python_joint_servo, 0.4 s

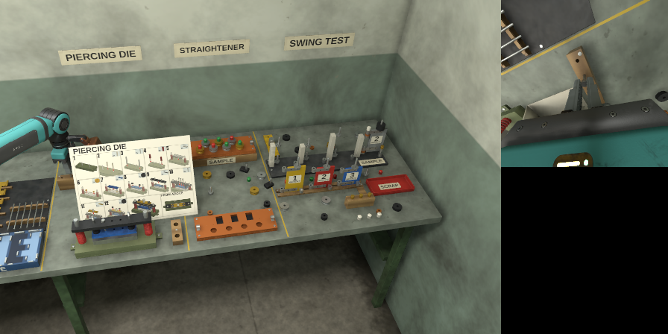R joints 31 22 79 0 80 66, 753 -424 95, 0 0 -100, 99 -13 0, 11. Base. Camera -640 -883 1300, 73 -13 -67, -15 -99 3
arm.servo_j([0.548, 0.376, 1.373, -0.005, 1.388, 1.150])
arm.gripper.move(0.011)
base.move(0.000, 0.000, 0.000)

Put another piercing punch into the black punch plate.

arm.servo_j([0.545, 0.347, 1.237, -0.004, 1.553, 1.152])
arm.gripper.move(0.000)
